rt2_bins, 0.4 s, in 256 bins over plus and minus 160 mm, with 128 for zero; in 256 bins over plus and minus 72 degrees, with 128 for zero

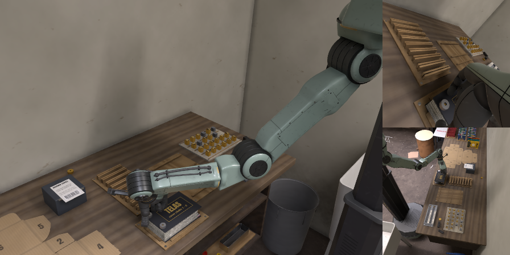R 378 505 53, 0 0 -100, 64 -77 0, 35, tips 18 17 138, 21 90 135, 8 52 89, -13 49 78. Base. Camera -426 928 899, 71 -52 -48, -57 -82 3

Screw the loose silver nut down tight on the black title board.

0 128 128 130 128 128 129 167 128 129 126 127 131 130 128 128 128 128 128 128 128 128 128
